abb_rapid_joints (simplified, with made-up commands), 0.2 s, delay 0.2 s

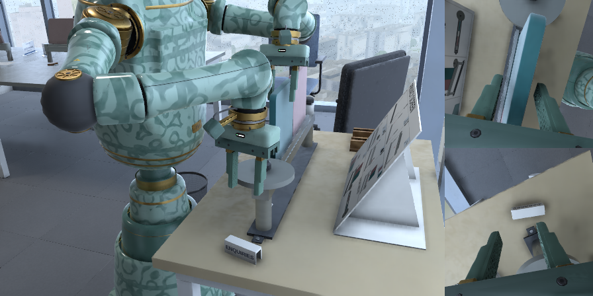R joints 70 67 -68 117 -139 117 111, 407 -331 186, -5 -3 -100, -98 20 4, 46. L joints 85 14 -71 106 122 -116 -142, 401 -35 278, 0 -24 -97, -100 0 0, 42. Torso joints 329. Base. Camera 644 -1009 559, -35 85 -38, 93 37 -4
T_ROB_R: MoveAbsJ [70.3,67.0,-68.2,117.0,-138.8,116.5,110.6], v10, fine, tool0;
T_ROB_R: g_MoveTo 45.6;
T_ROB_L: MoveAbsJ [85.4,13.6,-71.3,106.3,122.0,-116.2,-141.7], v10, fine, tool0;
T_ROB_L: g_MoveTo 41.7;
Set_torso [328.6];
Set_base [0.0,0.0,0.0];

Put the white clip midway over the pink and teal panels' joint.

T_ROB_R: MoveAbsJ [68.1,59.8,-69.7,105.2,-143.5,123.9,129.4], v300, fine, tool0;
T_ROB_L: MoveAbsJ [92.7,21.1,-69.5,109.5,127.5,-113.6,-129.4], v200, fine, tool0;
Set_base [0.0,0.1,0.0];
